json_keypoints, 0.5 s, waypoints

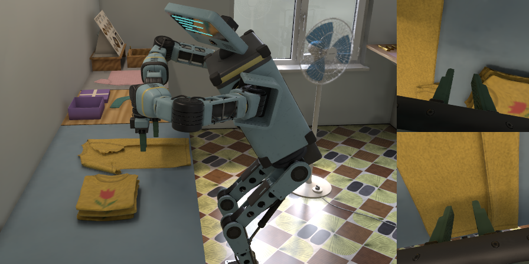R 431 33 102, 0 0 -100, 0 -100 0, 33. L 473 232 132, 0 7 -100, 1 100 7, 31. Base. Camera 355 1761 853, -6 -92 -40, -100 6 0
{"right": {"points": [431.1, 32.8, 222.3, 431.3, 59.1, 102.3, 431.4, 6.2, 102.4]}, "left": {"points": [472.2, 223.8, 251.4, 472.7, 257.7, 133.5, 472.3, 206.6, 129.9]}, "base": [0.0, 0.0, 0.000]}

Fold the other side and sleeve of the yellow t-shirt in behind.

{"right": {"points": [325.2, 133.2, 200.0, 326.0, 154.1, 78.9, 326.0, 101.2, 81.4]}, "left": {"points": [593.0, 134.1, 207.8, 594.4, 170.5, 90.7, 593.8, 119.5, 86.0]}}
